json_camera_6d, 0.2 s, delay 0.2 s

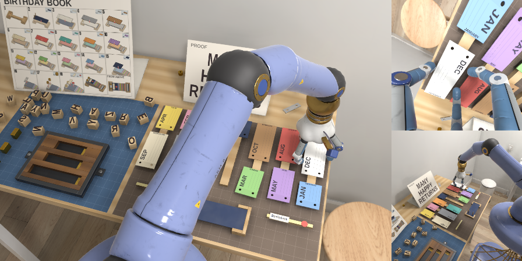R 300 57 1030, 7 62 78, -95 -19 24, 63, tips 0 -54 146, 27 17 147, -28 16 147. Base. Camera 896, -7 -62 -78
{"arm": {"position": [0.300, 0.057, 1.030], "rotation": [-0.299, 0.758, -0.579, -0.952, -0.193, 0.239], "gripper": 0.063, "thumb": [0.000, -0.054, 0.146], "index": [0.027, 0.017, 0.147], "middle": [-0.028, 0.016, 0.147]}, "base": [0.000, 0.000, 0.000]}

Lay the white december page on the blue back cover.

{"arm": {"position": [0.301, 0.063, 1.037], "rotation": [-0.300, 0.758, -0.579, -0.951, -0.193, 0.240], "gripper": 0.063, "thumb": [0.000, -0.055, 0.147], "index": [0.028, 0.016, 0.147], "middle": [-0.028, 0.016, 0.147]}, "base": [0.000, 0.000, 0.000]}
